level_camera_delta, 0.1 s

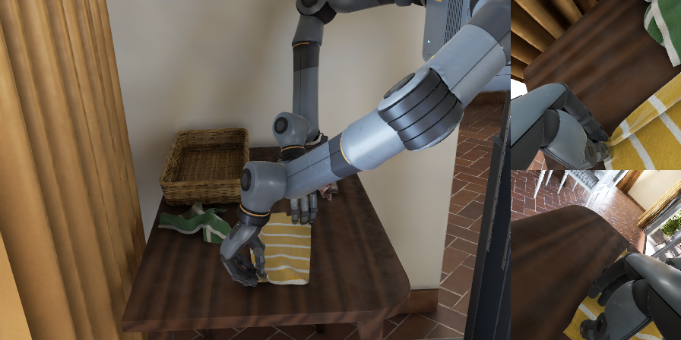R 99 615 1127, 0 100 -1, 12 -1 -99, 30, tips 16 24 123, 26 70 125, 6 69 125, -15 70 121. L -30 626 902, 37 93 1, 93 -37 2, 0, tips 16 -32 123, 23 -46 123, 6 -46 124, -13 -48 121. Base. Camera 648, -2 40 92, 100 4 0

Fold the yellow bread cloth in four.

R502509500500500500501t500500500i500501500m500500500r500500500 L500500500t503481494i499510496m500504497r500500500 B500500500
